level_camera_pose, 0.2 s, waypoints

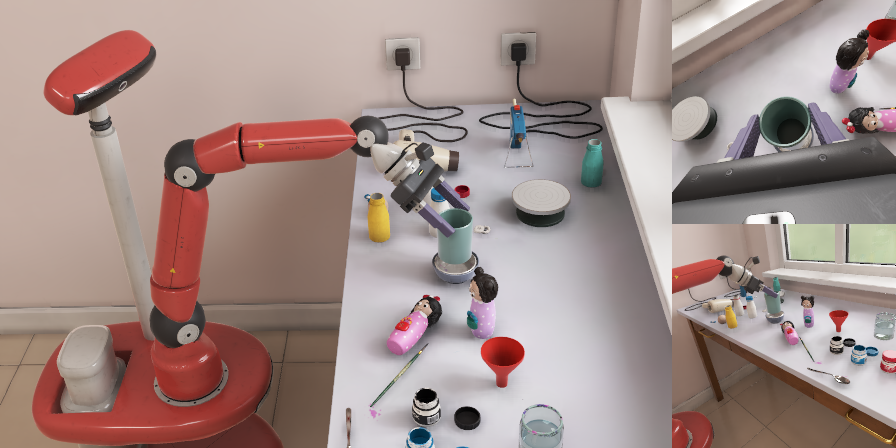R 136 1045 1454, 68 64 -35, -46 0 -89, 66. Camera 1942, -5 58 81, 100 8 0
R534761613568564465454500411066

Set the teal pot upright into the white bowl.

R534765613568564465454500411060
